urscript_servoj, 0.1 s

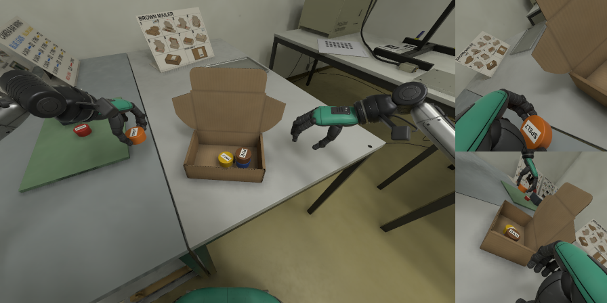R joints 46 54 -23 94 102 -74 -54, 546 -235 831, 8 24 -97, 32 91 25, 50, tips 15 14 124, 21 79 125, 4 80 125, -13 80 122, -27 82 109. L joints 45 64 -25 118 57 -70 25, 553 265 860, 7 -2 -100, -97 23 -8, 45, tips 15 -14 124, 24 -74 125, 6 -74 126, -10 -43 56, -22 -42 51. Torso joints 152. Base. Head 0 34. Camera 194 0 1188, 66 0 -75, 0 -100 0
servoj([0.8081, 0.9502, -0.3954, 1.6464, 1.7780, -1.2835, -0.9402]) # right
rq_move(122) # right
set_thumb([0.015, 0.014, 0.124]) # right
set_index([0.021, 0.079, 0.125]) # right
set_middle([0.004, 0.080, 0.125]) # right
set_ring([-0.013, 0.080, 0.122]) # right
set_little([-0.027, 0.082, 0.109]) # right
servoj([0.7879, 1.1188, -0.4298, 2.0623, 0.9977, -1.2181, 0.4409]) # left
rq_move(136) # left
set_thumb([0.015, -0.014, 0.124]) # left
set_index([0.024, -0.074, 0.125]) # left
set_middle([0.006, -0.074, 0.126]) # left
set_ring([-0.010, -0.043, 0.056]) # left
set_little([-0.022, -0.042, 0.051]) # left
set_torso([0.152])
set_base([0.000, 0.000, 0.0000])
set_head([-0.0018, 0.6009])

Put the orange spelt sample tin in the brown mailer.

set_thumb([0.015, 0.015, 0.124]) # right
set_ring([-0.013, 0.080, 0.121]) # right
servoj([0.8511, 1.0058, -0.5045, 2.1098, 0.9376, -1.2842, 0.4641]) # left
rq_move(174) # left
set_thumb([0.016, -0.030, 0.122]) # left
set_index([0.023, -0.067, 0.124]) # left
set_middle([0.006, -0.067, 0.123]) # left
